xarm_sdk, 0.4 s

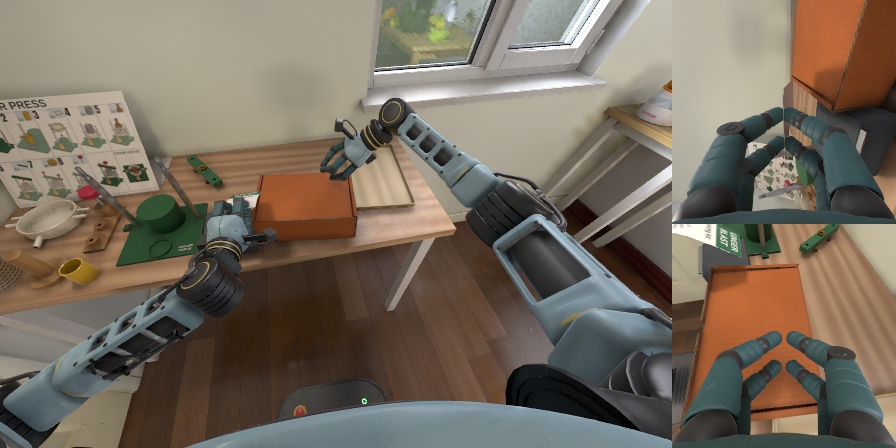R 648 -68 147, 15 70 -70, 98 -18 4, 4, tips 19 -10 131, 19 10 131, -19 10 131, -19 -11 132. L 507 155 176, 96 3 -27, -27 0 -96, 0, tips 19 5 130, 19 -6 131, -19 -5 131, -19 7 130. Base. Camera 128 -10 565, 61 -9 -78, -15 -99 0
right.set_servo_cartesian([647.7, -68.1, 147.3, 176.7, -45.5, 82.3])
right.set_gripper_position(28)
right.move_thumb(18.7, -9.6, 130.8)
right.move_index(18.6, 10.3, 130.8)
right.move_middle(-18.6, 9.6, 131.0)
right.move_ring(-18.6, -10.7, 131.5)
left.set_servo_cartesian([506.8, 155.0, 176.5, -105.4, 0.2, -88.6])
left.set_gripper_position(0)
left.move_thumb(18.7, 5.5, 130.3)
left.move_index(18.6, -6.4, 130.5)
left.move_middle(-18.6, -4.8, 131.0)
left.move_ring(-18.6, 6.9, 130.4)
base.move(0.0, 0.0, 0.0)

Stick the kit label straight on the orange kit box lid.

right.set_servo_cartesian([647.8, -68.4, 147.2, 176.7, -45.6, 82.3])
right.set_gripper_position(31)
right.move_thumb(18.7, -10.3, 131.0)
right.move_index(18.6, 10.5, 130.6)
right.move_middle(-18.6, 9.7, 131.0)
right.move_ring(-18.6, -10.3, 131.4)
left.set_servo_cartesian([560.4, 62.4, 184.2, -116.7, 0.1, -93.0])
left.move_thumb(18.7, -1.5, 127.3)
left.move_index(18.6, 5.4, 124.8)
left.move_middle(-18.6, 7.7, 124.1)
left.move_ring(-18.6, -4.2, 124.7)
base.move(0.1, -0.1, 0.0)
